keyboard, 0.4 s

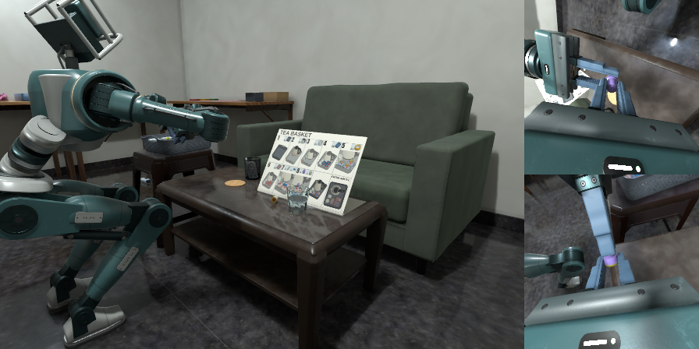R -370 195 1295, -57 61 55, 70 0 71, 22. L -386 175 1312, 50 71 -49, -51 70 50, 18. Base. Camera 817, 0 26 96, 100 1 0

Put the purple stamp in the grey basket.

R> r1 z11 L> x2
